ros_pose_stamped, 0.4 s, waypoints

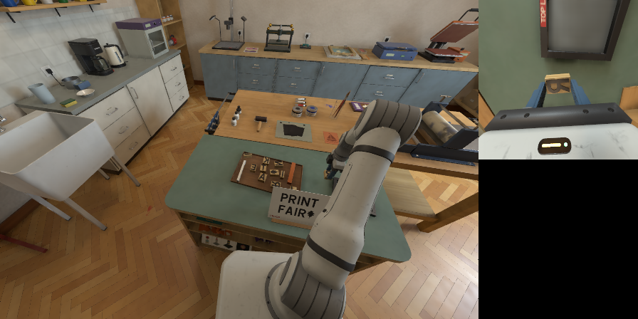R 585 -294 80, 1 0 -100, -98 22 -1, 49. Base. Camera 4 154 769, 69 4 -73, 6 -100 0
pose: {position: {x: 0.5854, y: -0.2937, z: 0.0797}, orientation: {x: -0.625, y: 0.781, z: -0.002, w: 0.004}}
gripper: {position: 0.0491}
base: {forward: 0.0000, left: 0.0000, turn_left: 0.000}

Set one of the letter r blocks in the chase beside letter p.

pose: {position: {x: 0.5435, y: -0.4038, z: 0.0722}, orientation: {x: -0.586, y: 0.810, z: -0.002, w: -0.002}}
gripper: {position: 0.0411}
base: {forward: 0.0001, left: 0.0000, turn_left: 0.000}
